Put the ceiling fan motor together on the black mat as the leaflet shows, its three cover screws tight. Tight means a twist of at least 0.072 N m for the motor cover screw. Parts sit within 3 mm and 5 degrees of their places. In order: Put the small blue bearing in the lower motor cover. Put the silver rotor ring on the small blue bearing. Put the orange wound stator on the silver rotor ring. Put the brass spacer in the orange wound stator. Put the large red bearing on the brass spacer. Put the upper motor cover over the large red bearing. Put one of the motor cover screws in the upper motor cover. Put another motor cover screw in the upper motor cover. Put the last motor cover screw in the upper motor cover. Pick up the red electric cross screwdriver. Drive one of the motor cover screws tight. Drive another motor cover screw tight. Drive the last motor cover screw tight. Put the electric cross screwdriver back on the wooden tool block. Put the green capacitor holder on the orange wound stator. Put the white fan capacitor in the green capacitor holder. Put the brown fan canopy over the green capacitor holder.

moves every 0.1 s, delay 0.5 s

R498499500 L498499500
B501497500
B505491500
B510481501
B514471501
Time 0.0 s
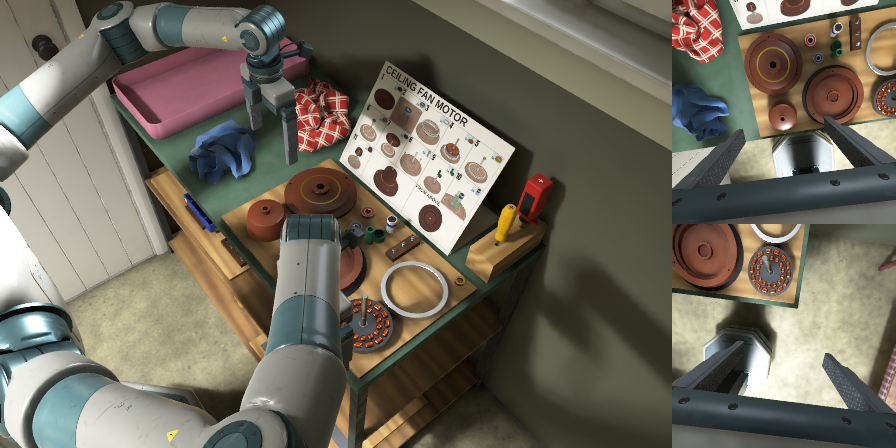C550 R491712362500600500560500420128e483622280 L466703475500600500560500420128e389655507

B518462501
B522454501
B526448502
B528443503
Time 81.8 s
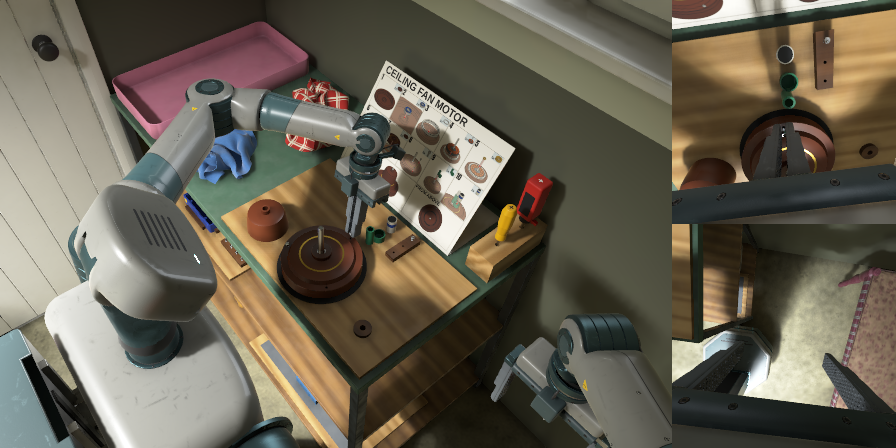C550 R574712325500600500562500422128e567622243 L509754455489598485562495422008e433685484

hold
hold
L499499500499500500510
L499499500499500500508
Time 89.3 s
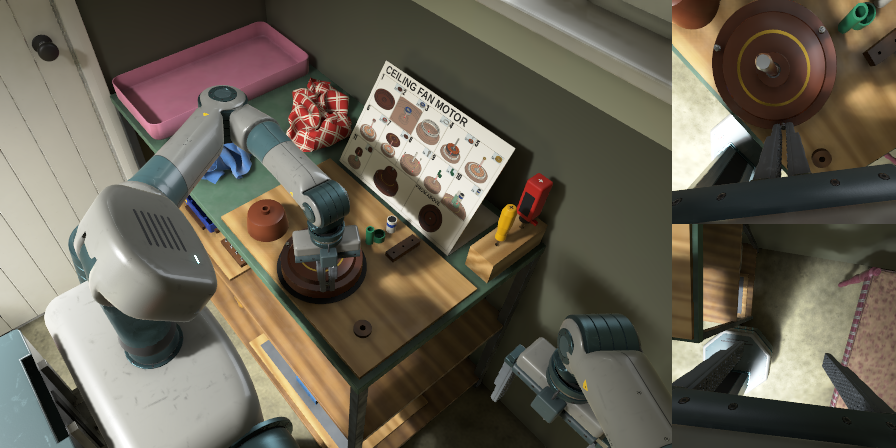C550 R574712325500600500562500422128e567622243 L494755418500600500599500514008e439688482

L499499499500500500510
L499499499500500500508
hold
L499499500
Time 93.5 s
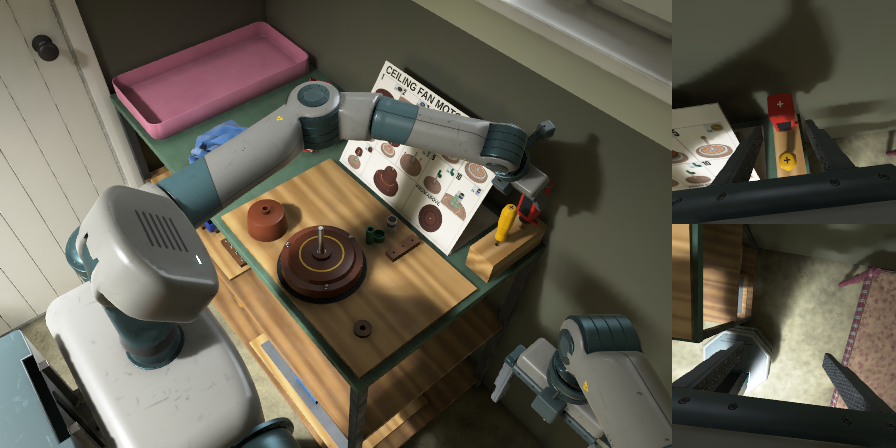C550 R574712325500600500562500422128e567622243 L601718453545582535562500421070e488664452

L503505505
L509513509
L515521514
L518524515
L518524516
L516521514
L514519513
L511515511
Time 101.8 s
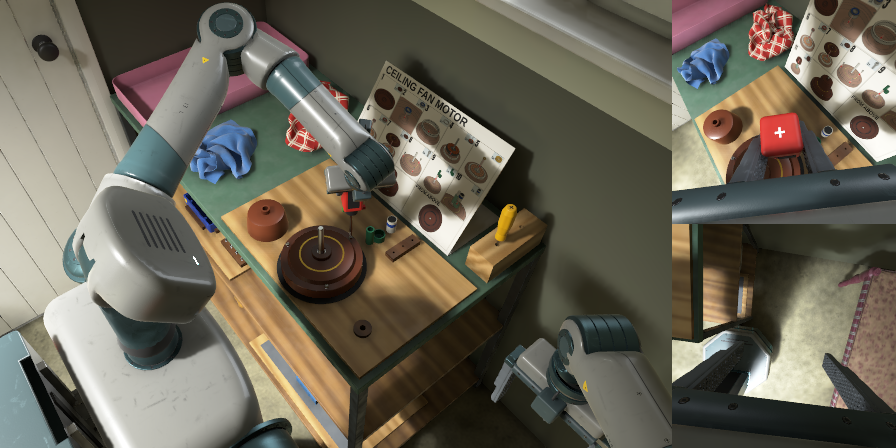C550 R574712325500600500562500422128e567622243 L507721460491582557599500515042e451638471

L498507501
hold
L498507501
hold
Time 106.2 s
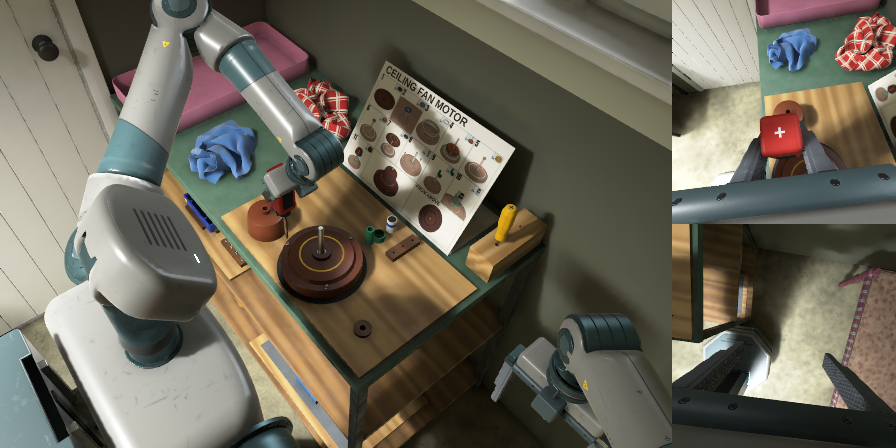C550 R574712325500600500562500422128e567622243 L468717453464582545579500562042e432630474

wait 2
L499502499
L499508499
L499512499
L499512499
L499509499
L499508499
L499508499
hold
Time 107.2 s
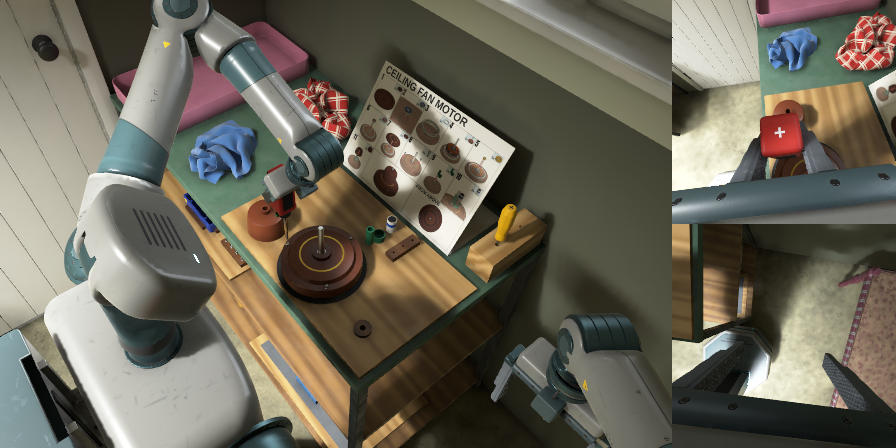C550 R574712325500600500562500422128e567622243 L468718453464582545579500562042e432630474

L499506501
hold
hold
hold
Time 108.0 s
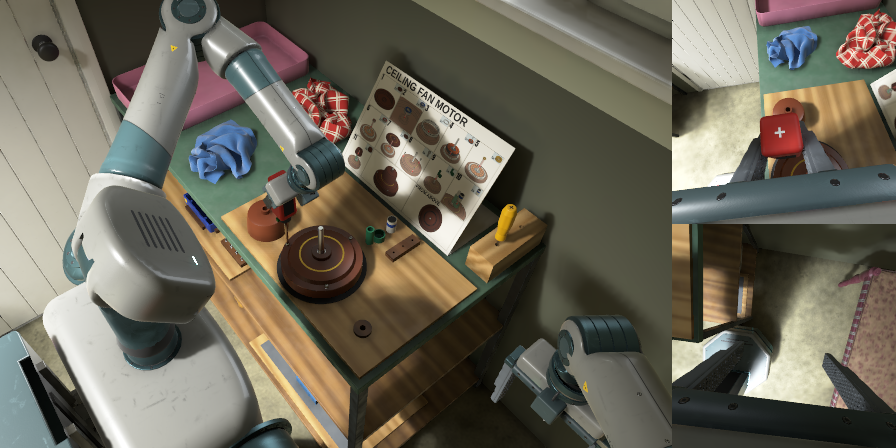C550 R574712325500600500562500422128e567622243 L468721453464581546579500562042e435632475

L498505500
hold
hold
L499505500
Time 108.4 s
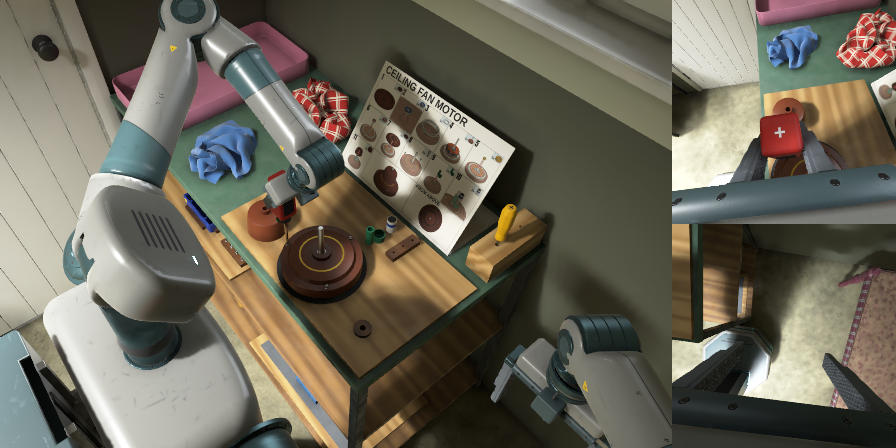C550 R574712325500600500562500422128e567622243 L468721453464581546579500562042e434633475

hold
L499505500
hold
L498506500
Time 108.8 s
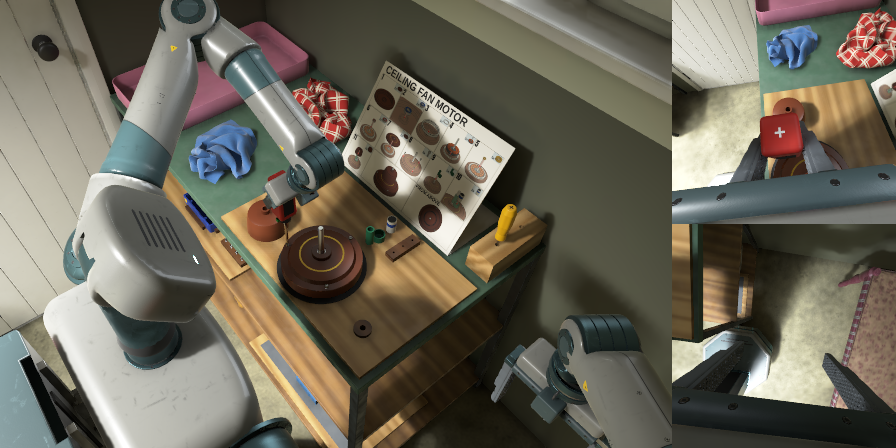C550 R574712325500600500562500422128e567622243 L468721453464581546579500562042e434633475

hold
hold
hold
hold
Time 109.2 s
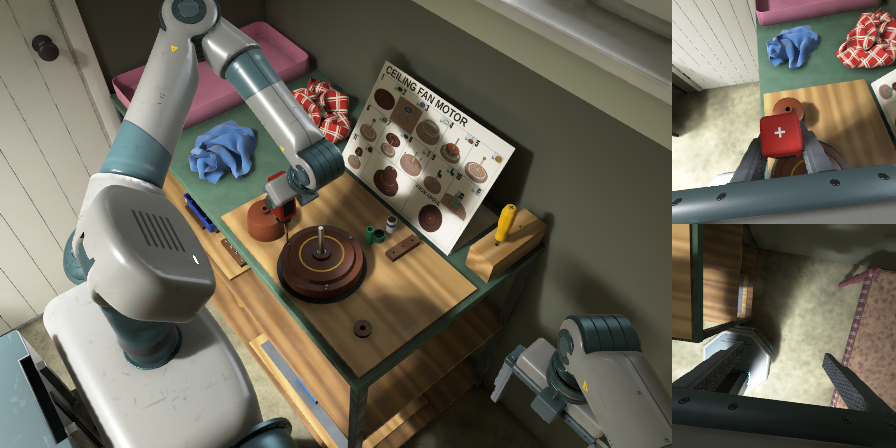C550 R574712325500600500562500422128e567622243 L468722453464581546579500562042e435633475

hold
hold
hold
L499505500
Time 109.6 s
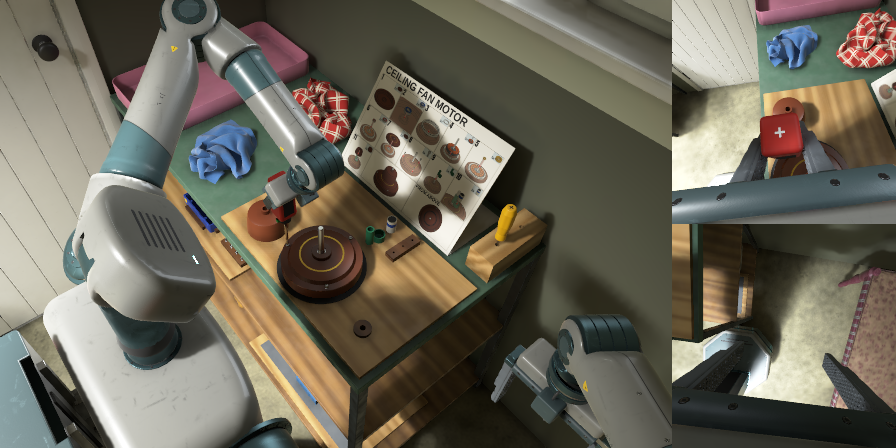C550 R574712325500600500562500422128e567622243 L468722453464581546579499562042e435633475

hold
hold
hold
hold
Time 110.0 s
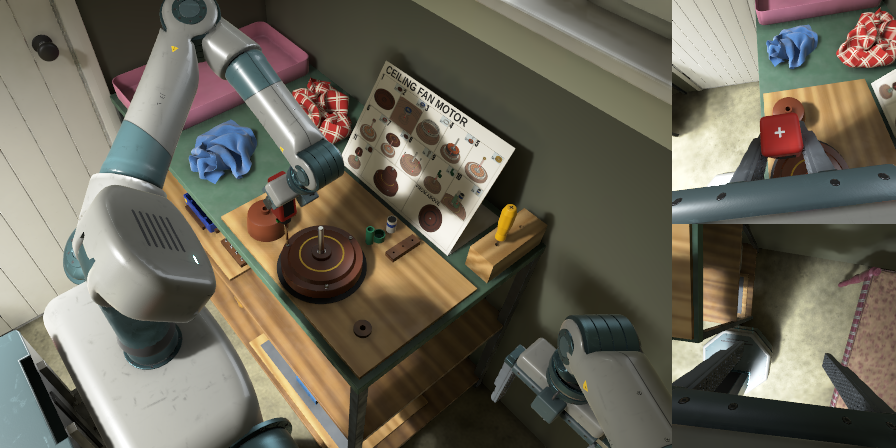C550 R574712325500600500562500422128e567622243 L468722453464581546579500562042e435633475

hold
L499506501
hold
L499505500
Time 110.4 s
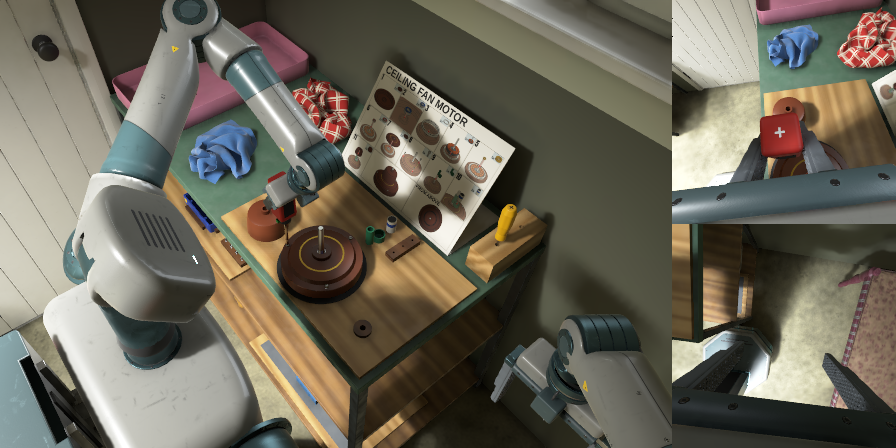C550 R574712325500600500562500422128e567622243 L468722453464581546578500562042e435633475

hold
hold
L499506500
hold
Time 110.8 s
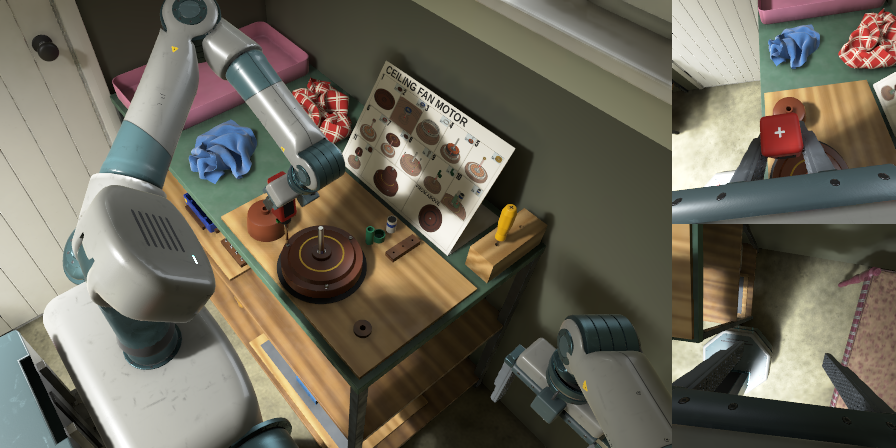C550 R574712325500600500562500422128e567622243 L467722453463581545577500564042e435633475

hold
L499503500499501499500
L498500500499499499500
L498495500499498499500
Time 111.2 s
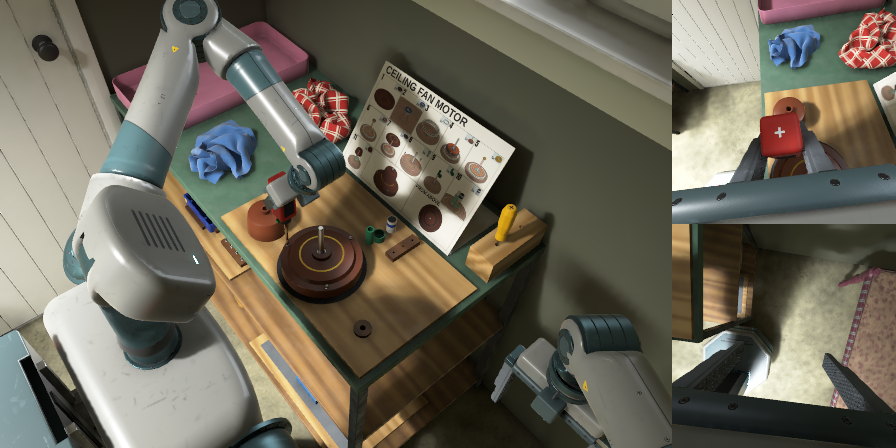C550 R574712325500600500562500422128e567622243 L468722453463581545577500563042e435633475

L499490498
L504482493499502499500
L511476485500506499500
L521478474500510500500
L531483465500514500500e542482477
L538490458500516501500e553484473
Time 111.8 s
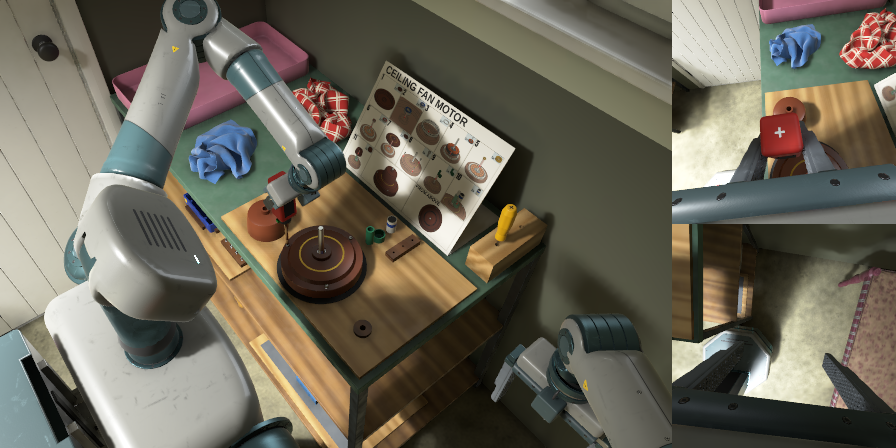C550 R574712325500600500562500422128e567622243 L467722453463581544577500564042e435633475

L540495454500517500500e557487469
L539499454500517500500e557493468
L536503457499516500500e551497470
L528506466499513500500e540501476
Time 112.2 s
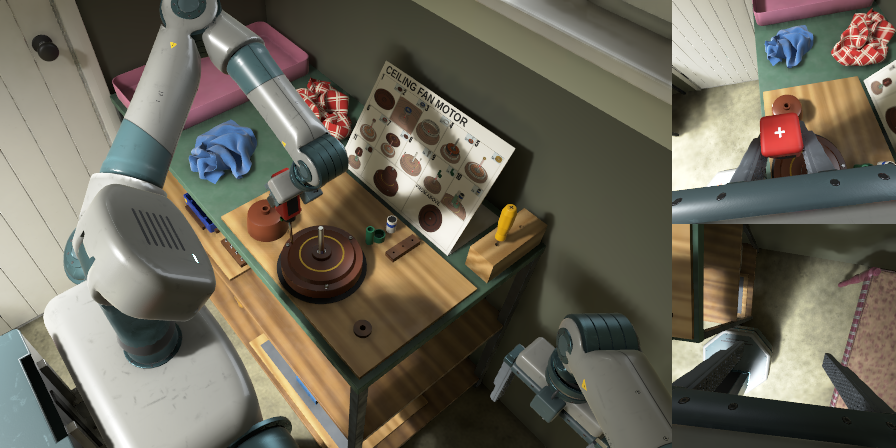C550 R573711325500600500562500422128e567622243 L472715448467582547581499559042e437629472

L519507477499510500500
L510506488
L504503495499503499500
hold
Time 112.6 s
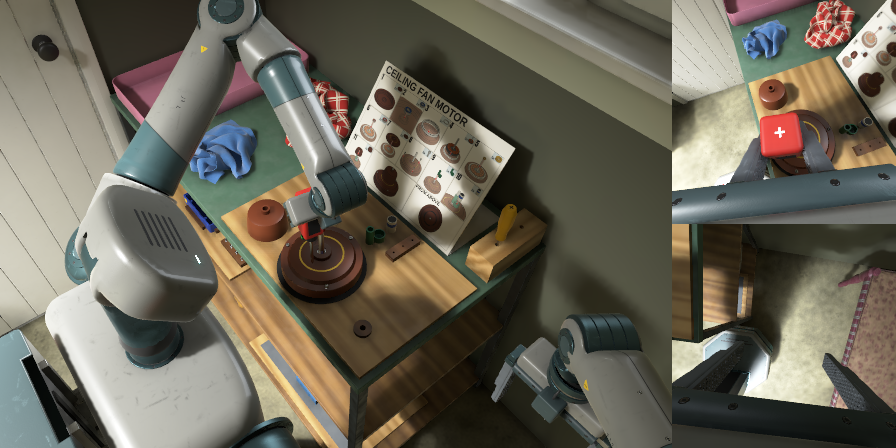C550 R574712325500600500562500422128e567622243 L485714433476581553591500542042e455624462

L499499499
hold
hold
hold
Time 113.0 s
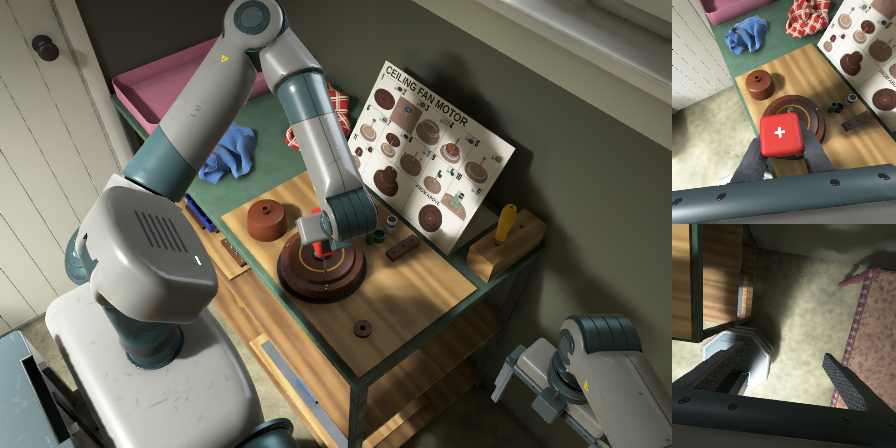C550 R574712325500600500562500422128e567622243 L492716425481582555595501531042e466624455

hold
hold
hold
L498499500
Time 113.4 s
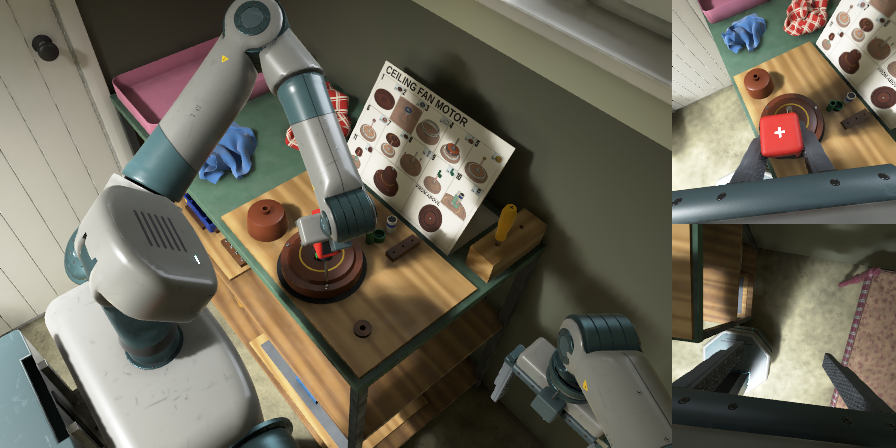C550 R574712325500600500562500422128e567622243 L492716425482582554595500531042e467625455

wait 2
L498503501
L497509502
L497513503
L498513502
L498510501
L498508500
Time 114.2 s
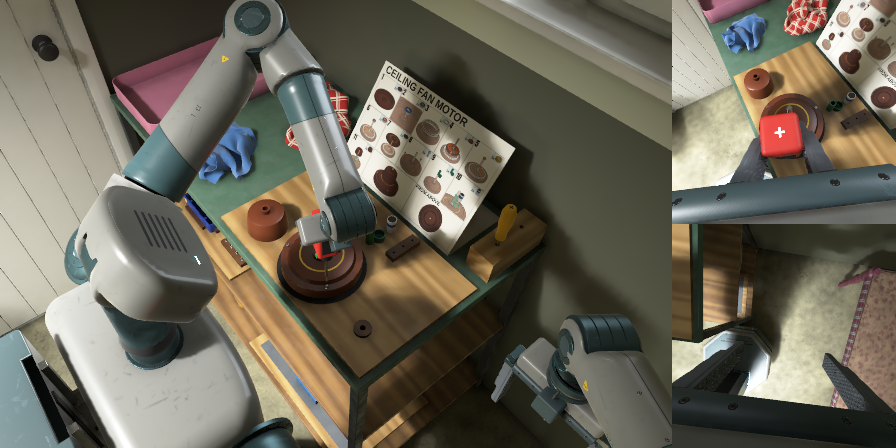C550 R574712325500600500562500422128e567622243 L492717425482582554595500531042e467625455

L498508500
hold
L498507501
L498506502
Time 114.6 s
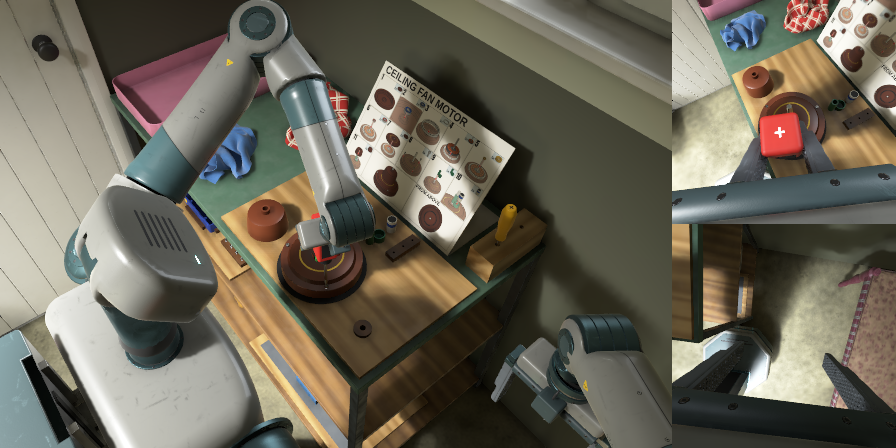C550 R574712325500600500562500422128e567622243 L492721426483582554595500531042e468627456

hold
hold
L498505501
hold
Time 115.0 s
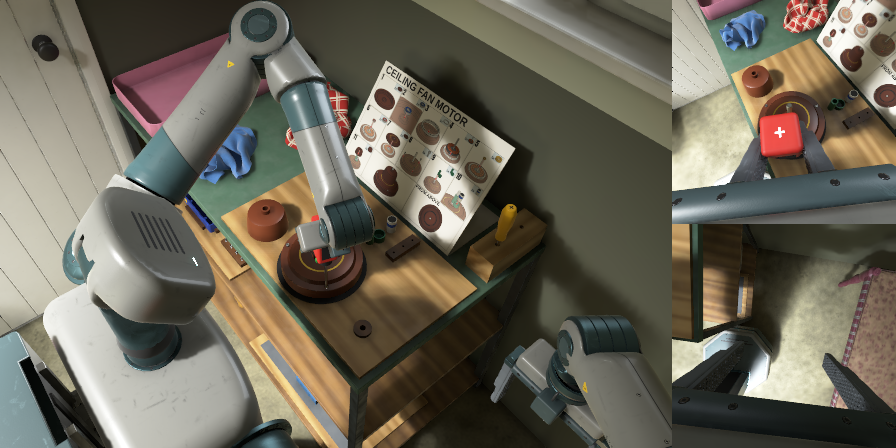C550 R573712325500600500562500422128e567622243 L492721425483582555595500531042e469628456

hold
hold
hold
L498505501
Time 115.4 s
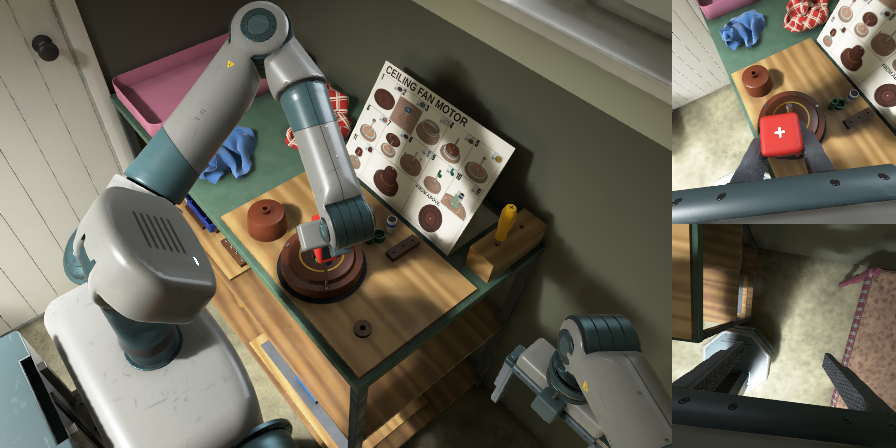C550 R574712325500600500562500422128e567622243 L492721425483582554595500531042e468628456

hold
L498505501
hold
hold
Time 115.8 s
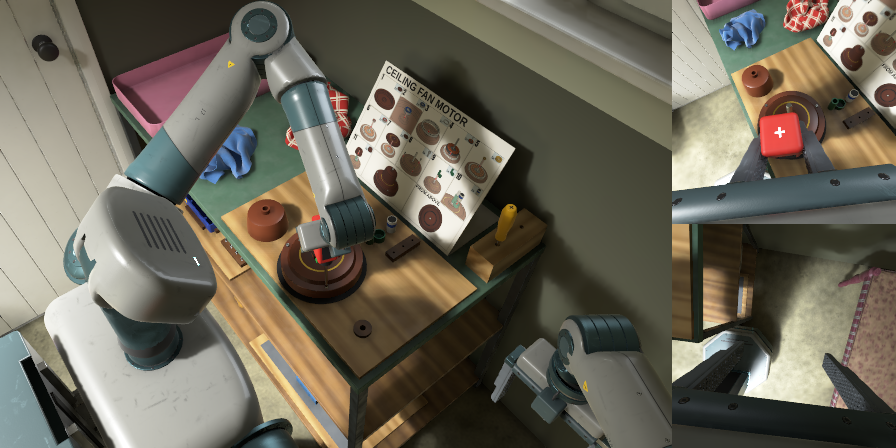C550 R574712325500600500562500422128e567622243 L492721425482582554595500531042e468629456

L498505501
hold
L498505501
hold
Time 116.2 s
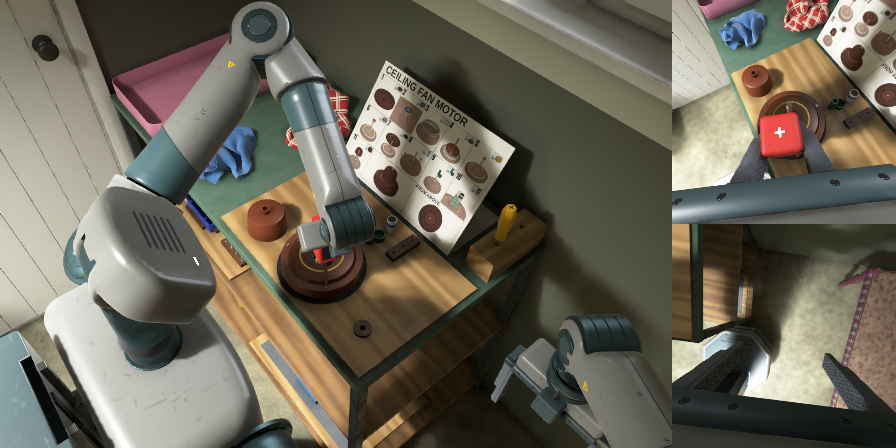C550 R574712325500600500562500422128e567622243 L492722425482582554595500531042e468629456

L498505501
hold
L498505501
hold
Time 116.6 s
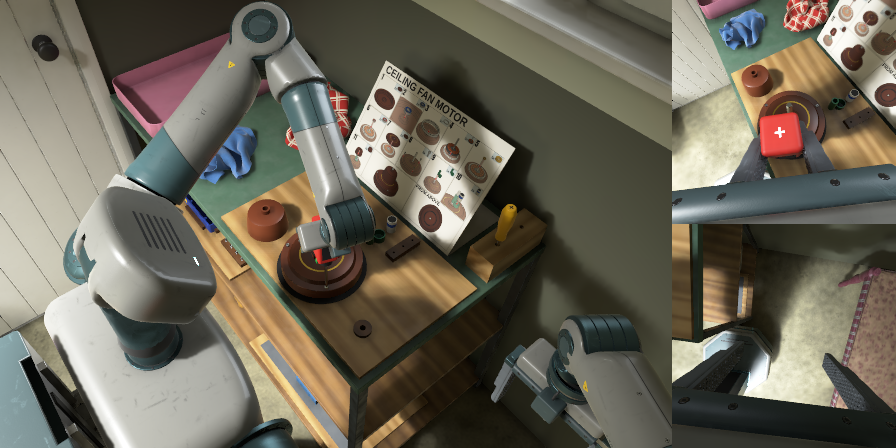C550 R574712325500600500562500422128e567622243 L492722425482582554595500531042e469629456

L498505501
hold
hold
L498505501
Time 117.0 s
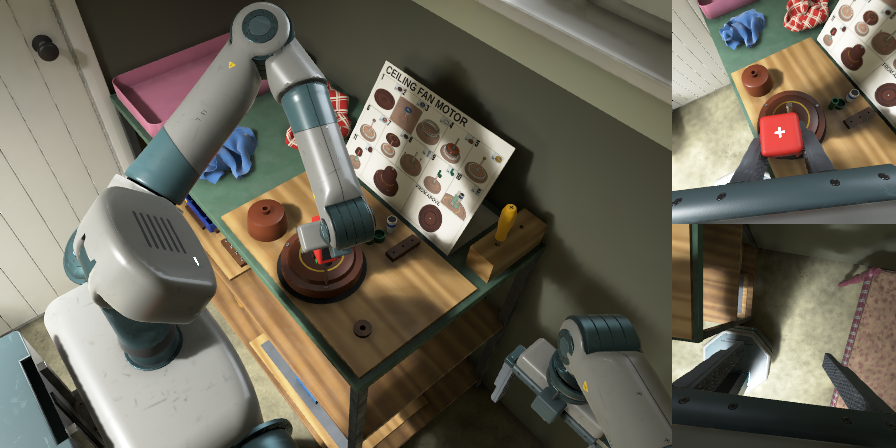C550 R574712325500600500562500422128e567622243 L492722425482582554595500531042e469629456

L498505501500501500500
hold
hold
hold
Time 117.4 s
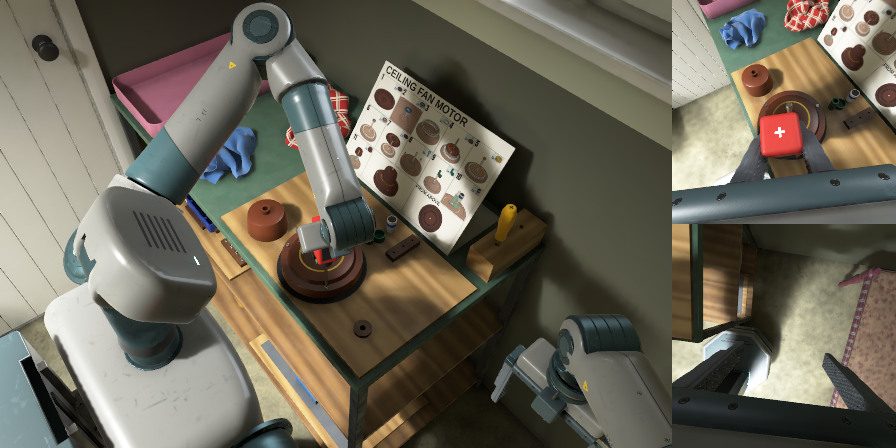C550 R574712325500600500562500422128e567622243 L492722425482582554595500531042e469629456

hold
hold
L498506501
hold
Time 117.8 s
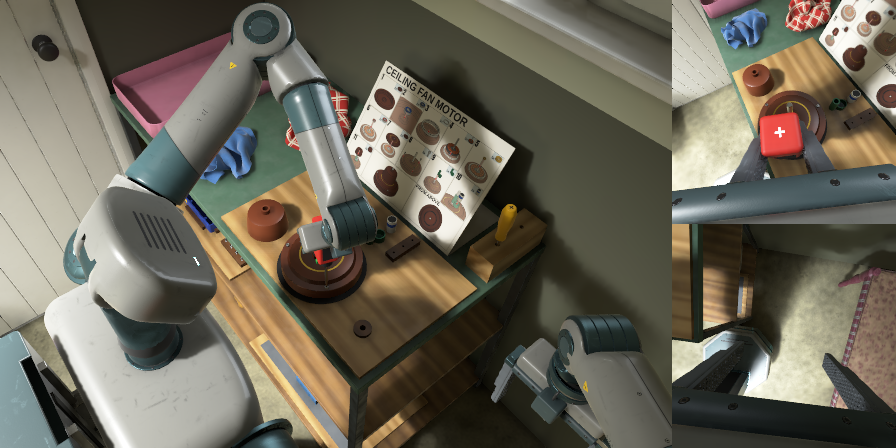C550 R574712325500600500562500422128e567622243 L492722425481582554595500533042e469629456

L498505501
hold
hold
L498502500500500500500
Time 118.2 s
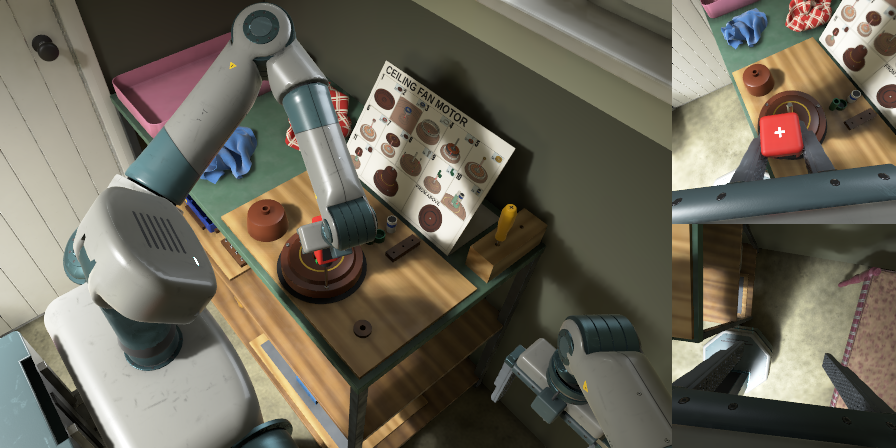C550 R574712325500600500562500422128e567622243 L492722425481582554595500532042e469629456

L498498500500498500500
L498493500
L499485500
L504471502500501500500
L511459505501504500500e484469492
L524454513500510500500e479463489
L537453520501515500500e480467491
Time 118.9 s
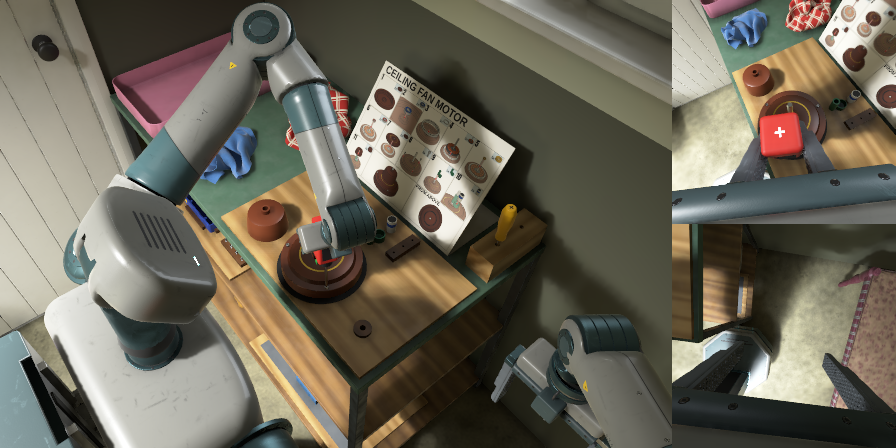C550 R574712325500600500562500422128e567622243 L492722425481582554594500533042e469629456

L547458524500518500500e484482497
L553464527501519499500e491494501
L558470529501519499500e497501503
L560475530501519499500e502505503
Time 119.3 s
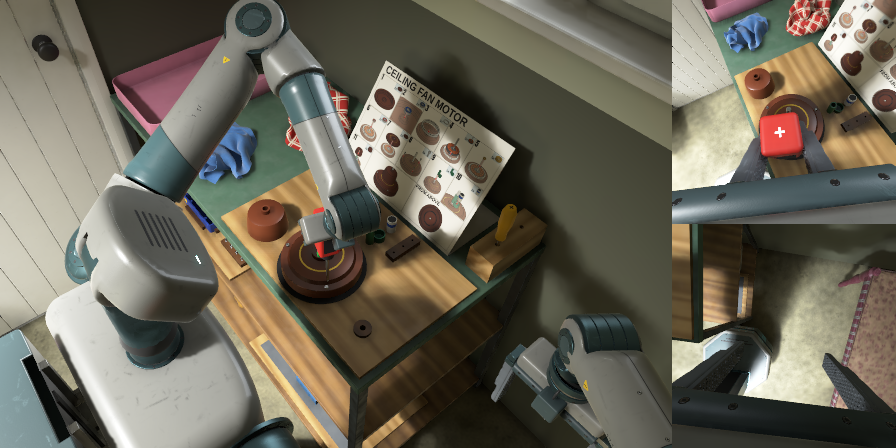C550 R574711325500600500562500422128e567622243 L493715426481582554595500532042e466625456

L562480529501519499500e506508502
L563483528501519499500e510510501
L565487527501519499500e513512500
L566489526501519499500e517514499
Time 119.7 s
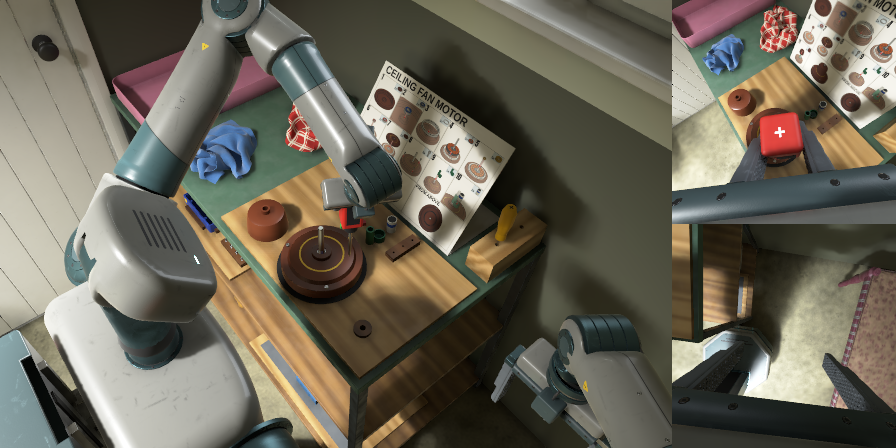C550 R574712325500600500562500422128e567622243 L508701433491582556599501515042e460616454

L567492524501519499500e520517498
L568494522501519499500e523523499
L568497520501519499500
L568500518500519499500
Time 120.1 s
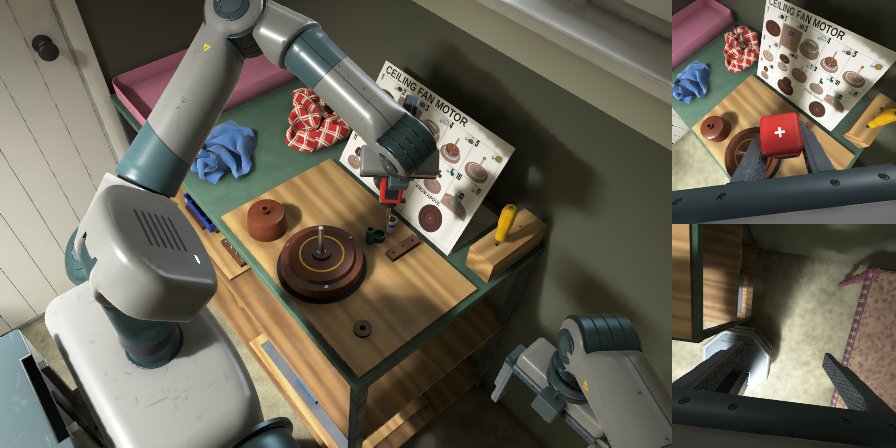C550 R574712325500600500562500422128e567622243 L529694443503582557600501493042e461618454

L569504517500519498500
L569506515501520498500
L569510514501520498500
L568513512501520498500
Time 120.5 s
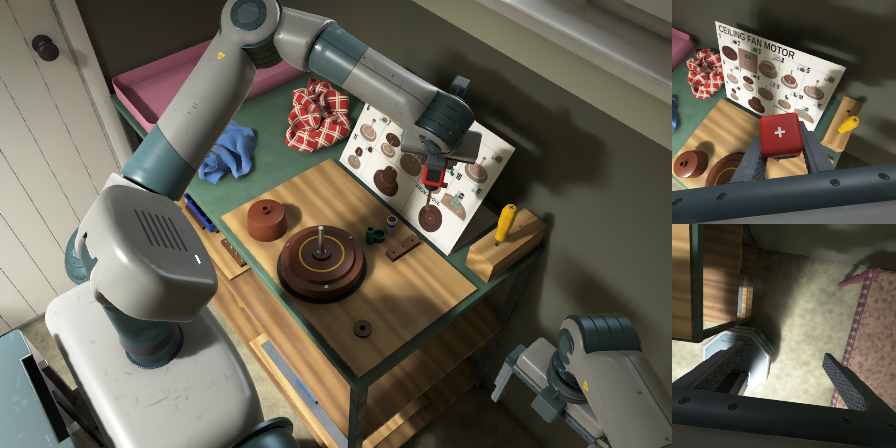C550 R574712325500600500562500422128e567622243 L552691451515582555596501472042e467623453

L566520510500520499500
L563526509501520499500
L557534507501520498500
L549540505501518498500
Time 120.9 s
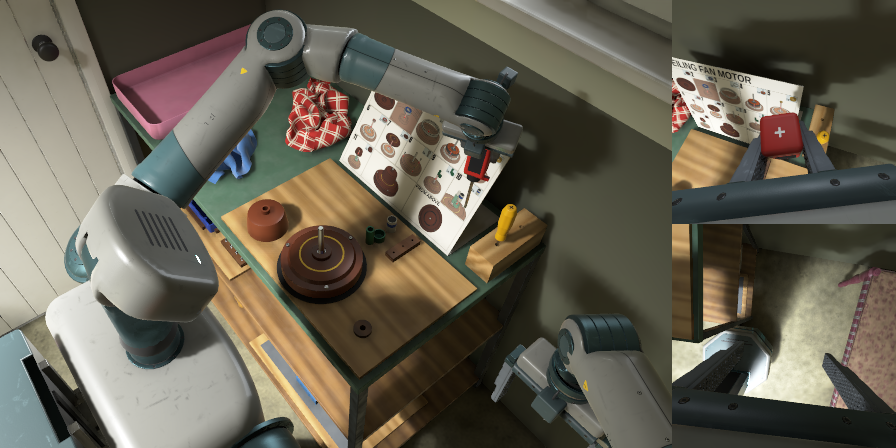C550 R574712325500600500562500422128e567622243 L575692457527582550588501452042e476631451

L534540503500513498500
L519534501500508499500
L508521500
L501510499
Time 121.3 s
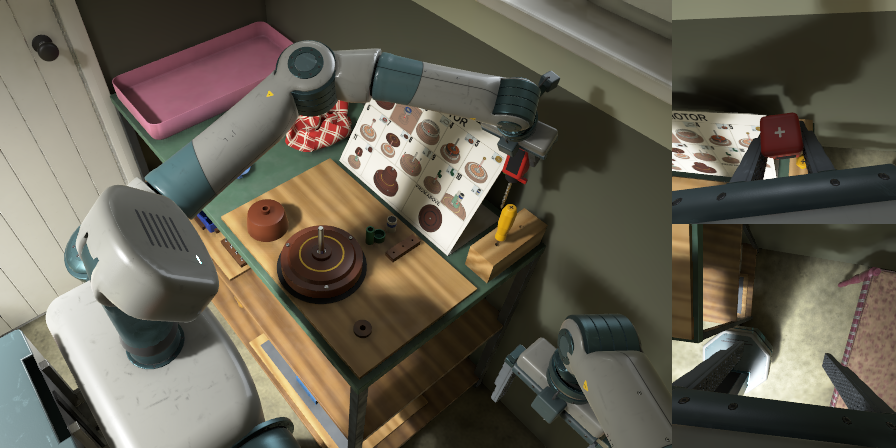C550 R574712325500600500562500422128e567622243 L598698461537582543575501433042e488642445

L499502499
L498500499
hold
hold
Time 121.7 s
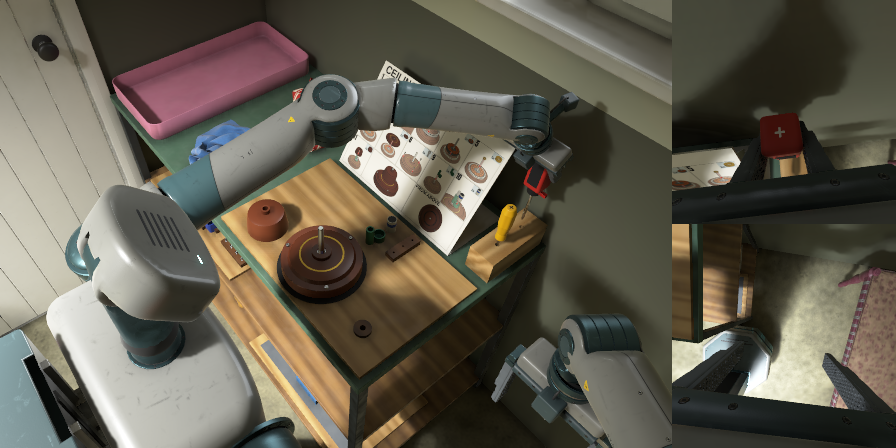C550 R574712325500600500562500422128e567622243 L612711462545582536562500422042e495654441

hold
hold
hold
hold
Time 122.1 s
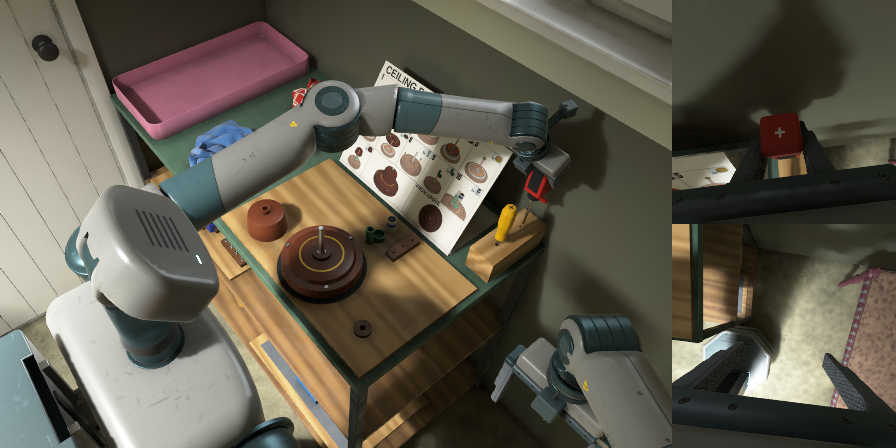C550 R574712325500600500562500422128e567622243 L613714462546581536561500421042e496656441

L497497499
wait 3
L498503500500500499500
L499509501
L498515501
L498517500500500499500
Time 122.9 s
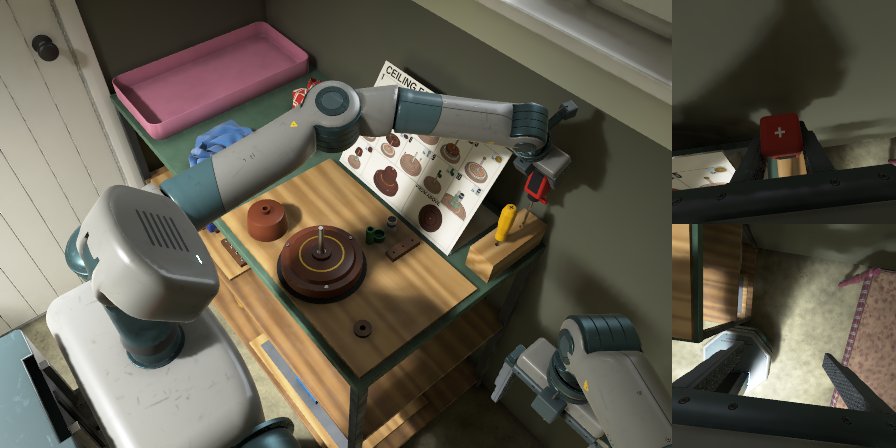C550 R574712325500600500562500422128e567622243 L613714462546581536561500421042e496656441

L498522500
L498526500
L498528500
L498527500
L498521500
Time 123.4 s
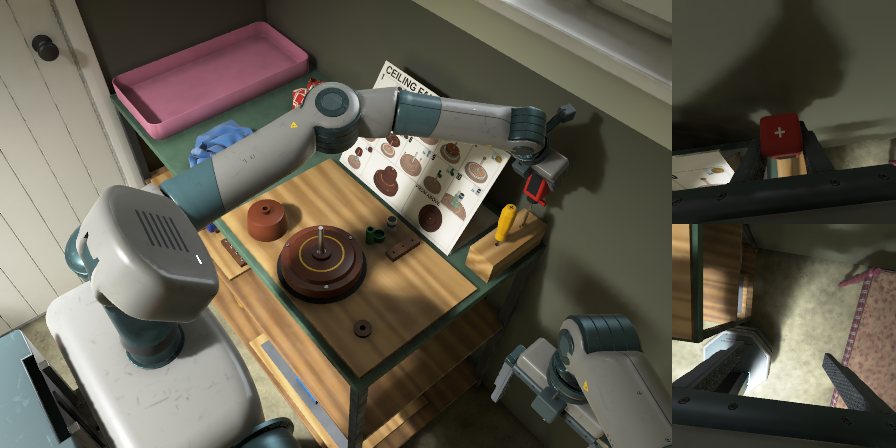C550 R574712325500600500562500422128e567622243 L613717462546581536561500421042e496658442

L498515500
hold
L498502500
hold
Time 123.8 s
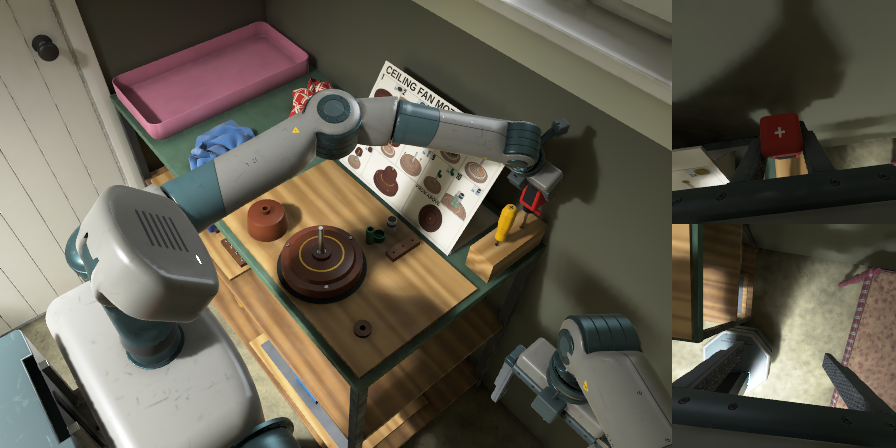C550 R574712325500600500562500422128e567622243 L613726462546581536562500421042e496662443

hold
L499499500500500500528
hold
hold
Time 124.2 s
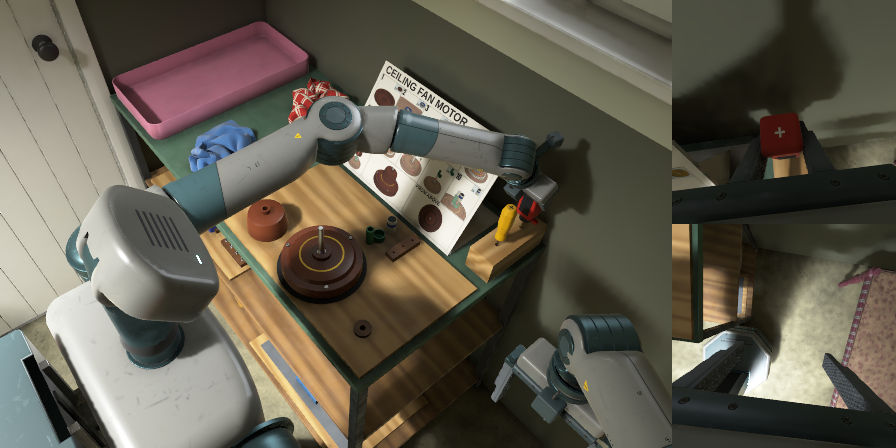C550 R574712325500600500562500422128e567622243 L613732462547581536561500421042e496666443

hold
hold
hold
hold
L491490494
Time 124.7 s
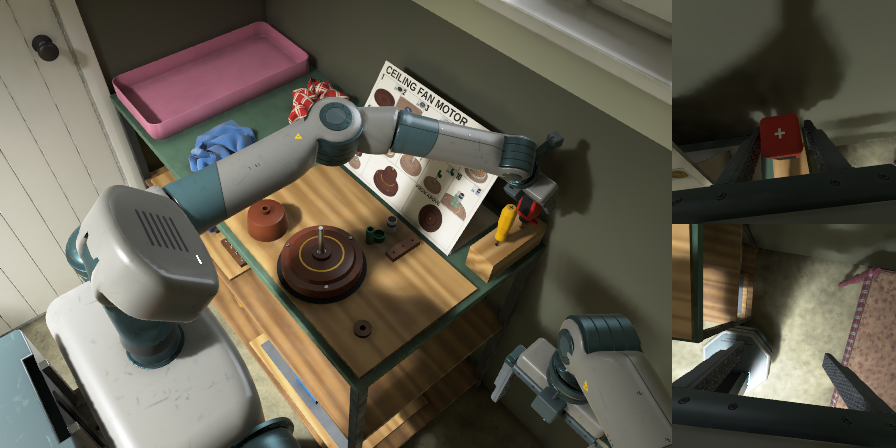C550 R574712325500600500562500422128e567622243 L613732462547581536561500421070e497666443

L483482488
L475471482
L470466480
L472460483499499501500
L474458489498498502500
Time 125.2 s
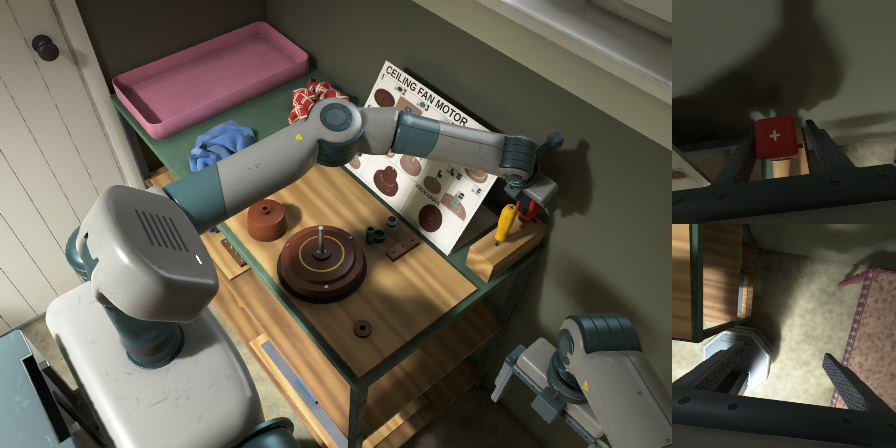C550 R574712325500600500562500422128e567622243 L613733462546581536561500421070e497666443

L468462496496495505500
L458472500494493508466
L446487503491490510500
L437501503490489510500e473488521
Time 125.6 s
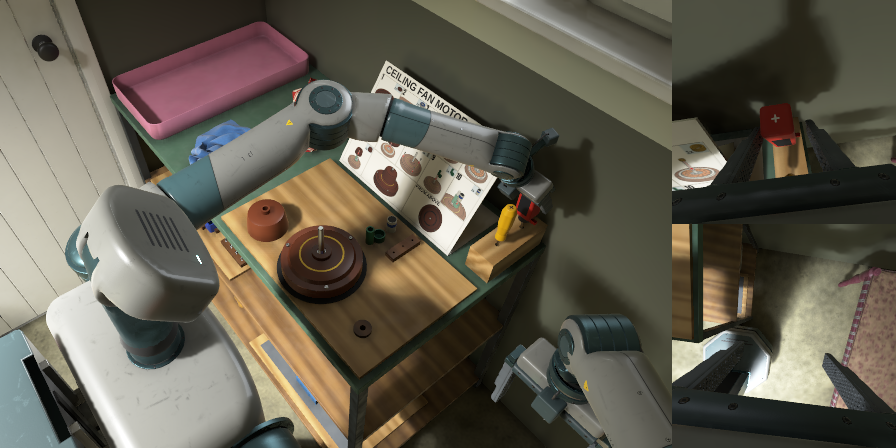C550 R574712325500600500562500422128e567622243 L607725458547581536561500421070e491659448

L433513504490489510500e469495525
L432521504490490510500e468500526
L434526503490490509500
L435529503490491509500
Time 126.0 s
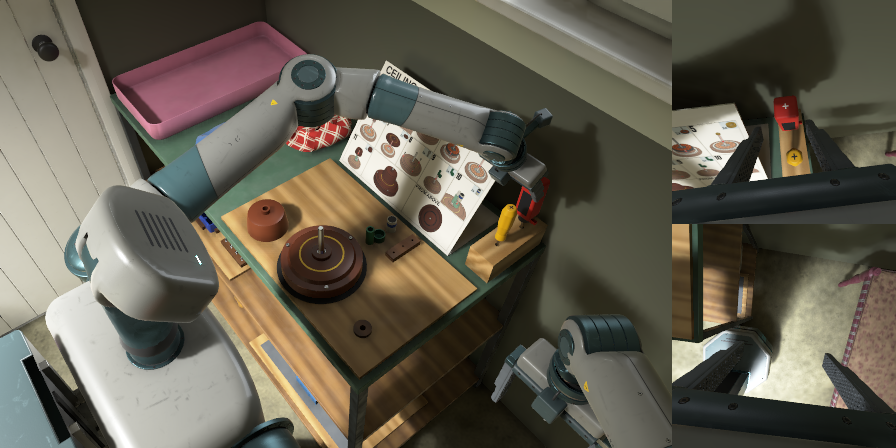C550 R574712325500600500562500422128e567622243 L597713455542584536565500424056e485649451

L436532503490491509500
L437534503490491508500
L439536503490491508500
L440537502490491507500
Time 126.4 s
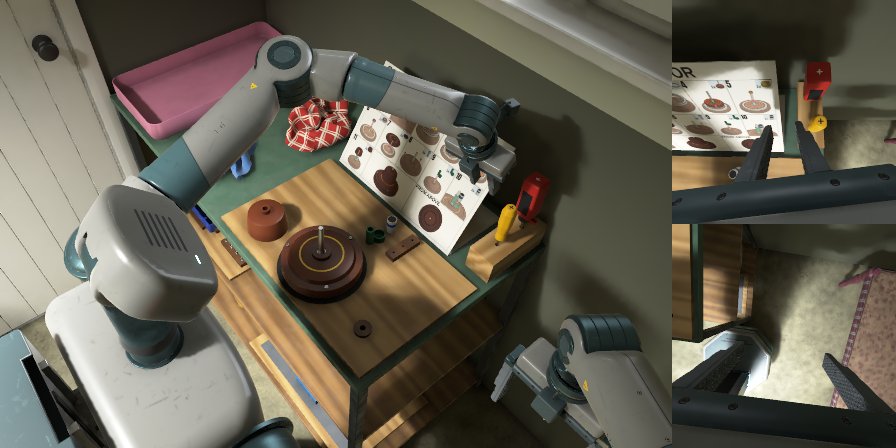C550 R574712325500600500562500422128e567622243 L576715456529591530574499432036e475646460

L441538502490491507500
L442538501489491507500e466520519
L444539501489490507500
L448538501489490506500
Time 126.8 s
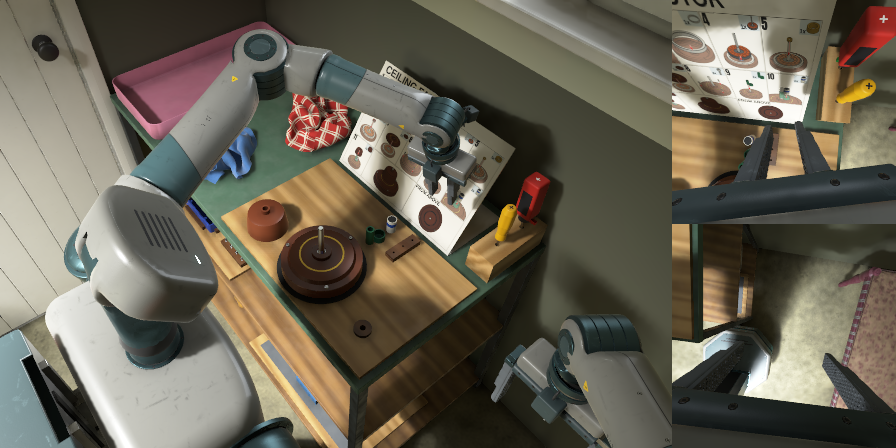C550 R574712325500600500562500422128e567622243 L555725457517596522580500440036e463649469

L458532500491492505500
L470525500493495504500
L484514500496497502500
hold
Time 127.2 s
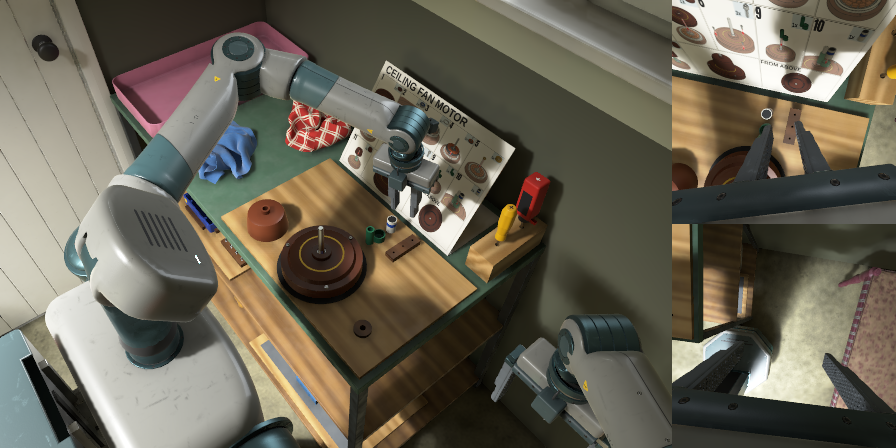C550 R574712325500600500562500422128e567622243 L536738458508599513586500449036e451655477

hold
L499499499
hold
hold
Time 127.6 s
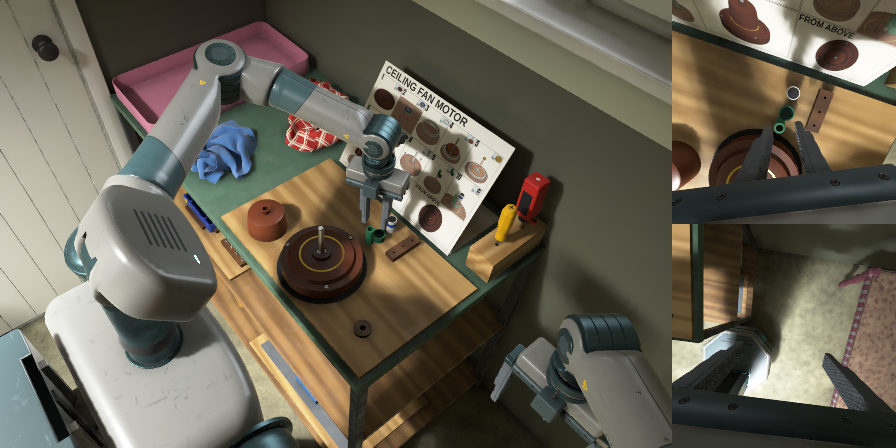C550 R573711325500600500562500422128e567622243 L521750459501600502591500458036e441662481

hold
hold
L500499500
hold
L500500500
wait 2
L499499500
hold
